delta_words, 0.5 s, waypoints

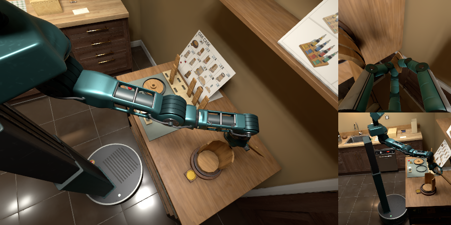R 438 685 247, 69 72 -2, 71 -68 -20, 3, tips 0 -7 151, 15 9 152, -5 3 151. Base. Camera 925, 10 86 49, 99 -12 0

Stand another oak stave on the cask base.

R right 3 up 10 near 64 tipaway 25 cw 30 tipright 3 open 23t500523484i468481476m528484474 B500500500
